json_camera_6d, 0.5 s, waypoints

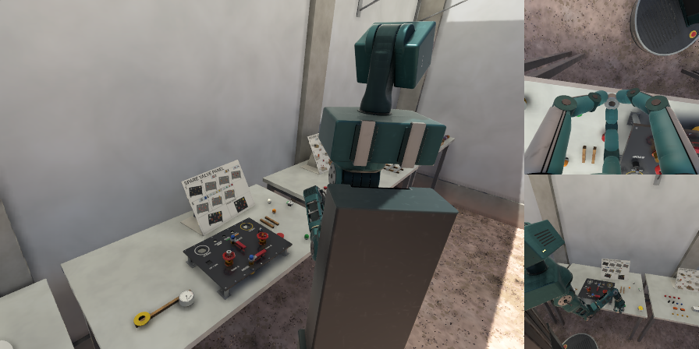R 266 284 1269, -3 91 42, -91 14 -38, 15, tips 0 -15 152, 14 8 152, -14 8 152. Base. Camera 899, 4 -91 -42
{"arm": {"position": [0.266, 0.284, 1.269], "rotation": [0.407, 0.392, -0.825, -0.913, 0.142, -0.383], "gripper": 0.015, "thumb": [0.000, -0.015, 0.152], "index": [0.014, 0.008, 0.152], "middle": [-0.014, 0.008, 0.152]}, "base": [0.000, 0.000, 0.000]}

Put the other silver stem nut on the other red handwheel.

{"arm": {"position": [0.081, 0.245, 1.267], "rotation": [0.633, 0.348, -0.692, -0.773, 0.238, -0.588], "gripper": 0.000, "thumb": [0.000, -0.005, 0.147], "index": [0.001, 0.001, 0.144], "middle": [-0.002, 0.000, 0.145]}, "base": [0.000, 0.000, 0.000]}
